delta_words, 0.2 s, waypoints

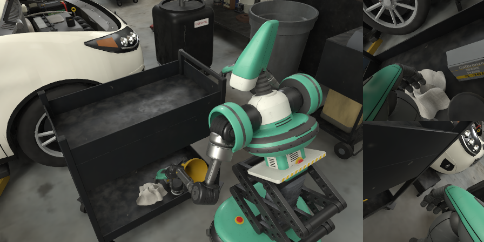R 225 861 1386, 0 100 0, -84 1 55, 60, tips 15 9 124, 21 84 126, 4 85 125, -12 85 122, -27 87 110. L -141 1346 1108, 0 100 2, 82 1 -57, 66, tips 15 -6 125, 21 -87 125, 4 -87 125, -13 -87 121, -28 -85 109. Camera 1630, -2 63 78, 100 3 0

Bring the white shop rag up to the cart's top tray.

R right 0 open 1t500500500i500500500m500500500r500500500 L left 55 down 8 near 17 tipaway 1 ccw 8 tipright 1 close 7t500490500i500505500m500503500r500504500l501500500
